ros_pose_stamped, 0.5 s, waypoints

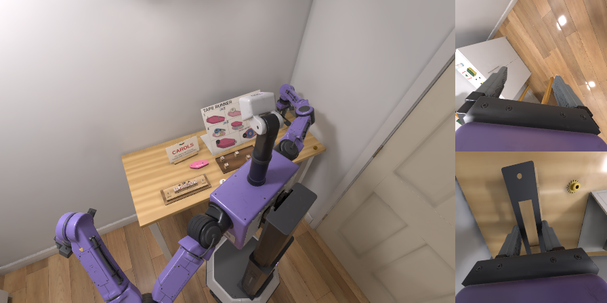R 369 -755 67, 0 0 -100, 23 97 0, 43. L 359 588 285, 26 31 -91, -88 -32 -36, 94. Base. Camera -181 445 1142, 42 -50 -76, -73 -68 4
right_pose: {position: {x: 0.3693, y: -0.7554, z: 0.0667}, orientation: {x: -0.118, y: -0.993, z: 0.001, w: 0.002}}
right_gripper: {position: 0.0430}
left_pose: {position: {x: 0.3588, y: 0.5882, z: 0.2854}, orientation: {x: -0.812, y: 0.545, z: -0.023, w: 0.207}}
left_gripper: {position: 0.0940}
base: {forward: 0.0000, left: 0.0000, turn_left: 0.000}

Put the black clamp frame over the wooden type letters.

right_pose: {position: {x: 0.3760, y: -0.7420, z: 0.2701}, orientation: {x: -0.012, y: -1.000, z: 0.001, w: 0.004}}
right_gripper: {position: 0.0331}
left_pose: {position: {x: 0.3587, y: 0.5885, z: 0.2853}, orientation: {x: -0.812, y: 0.545, z: -0.023, w: 0.206}}
base: {forward: -0.0001, left: 0.0000, turn_left: 0.000}
